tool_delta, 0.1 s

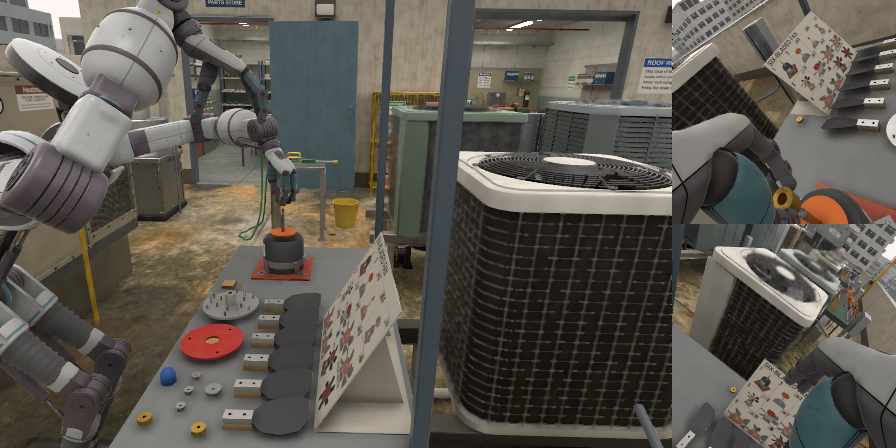R -240 73 1002, 0 100 0, 99 0 10, 119, tips 21 -14 152, 30 130 154, 6 130 155. L -177 377 1426, 1 100 -1, -75 1 66, 18, tips 22 -37 153, 33 -76 154, 9 -76 155. Base. Camera 637, 1 31 95, 100 -2 0

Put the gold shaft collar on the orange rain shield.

R499501501 L500499504499500500485t501484495i499507498m499509497 B500500500
